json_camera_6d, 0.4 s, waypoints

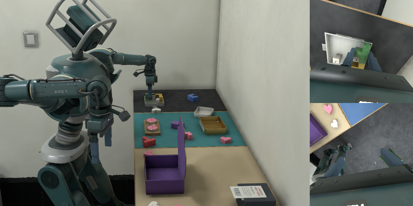R -164 149 1373, 0 93 35, -21 35 -91, 110. L -30 -52 2636, 0 93 36, -5 -36 93, 38. Base. Camera 929, 0 -93 -36
{"right": {"position": [-0.164, 0.149, 1.373], "rotation": [0.977, 0.078, -0.200, -0.215, 0.346, -0.913], "gripper": 0.110}, "left": {"position": [-0.030, -0.052, 2.636], "rotation": [-0.999, 0.020, -0.051, -0.055, -0.359, 0.932], "gripper": 0.038}, "base": [0.000, 0.000, 0.000]}

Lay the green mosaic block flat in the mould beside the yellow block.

{"right": {"position": [-0.164, 0.149, 1.373], "rotation": [0.977, 0.077, -0.200, -0.215, 0.346, -0.913], "gripper": 0.110}, "left": {"position": [-0.030, -0.047, 2.638], "rotation": [-0.999, 0.017, -0.051, -0.054, -0.360, 0.932], "gripper": 0.000}, "base": [0.000, 0.000, 0.000]}
